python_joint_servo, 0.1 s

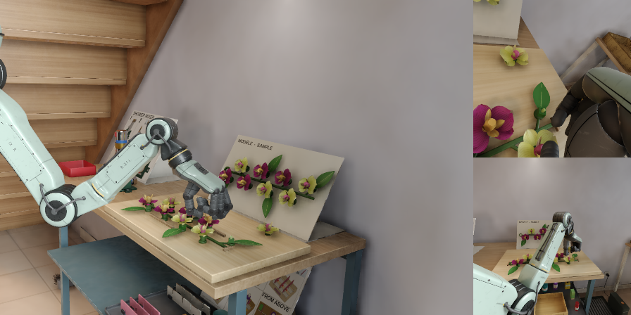R joints 19 28 108 -7 -99 9, 661 -201 88, 0 0 -100, 86 -51 0, 11, tips 22 35 129, 24 78 131, 8 52 89, -13 48 79. Torso joints 546. Camera 424 -1309 481, 26 95 -19, 96 -26 5
arm.servo_j([0.323, 0.489, 1.881, -0.126, -1.733, 0.149])
arm.gripper.move(0.011)
arm.move_thumb(0.022, 0.035, 0.129)
arm.move_index(0.024, 0.078, 0.131)
arm.move_middle(0.008, 0.052, 0.089)
arm.move_ring(-0.013, 0.048, 0.079)
torso.move(0.546)

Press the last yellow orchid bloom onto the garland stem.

arm.servo_j([0.296, 0.542, 1.793, -0.141, -1.701, 0.172])
arm.move_ring(-0.013, 0.048, 0.080)
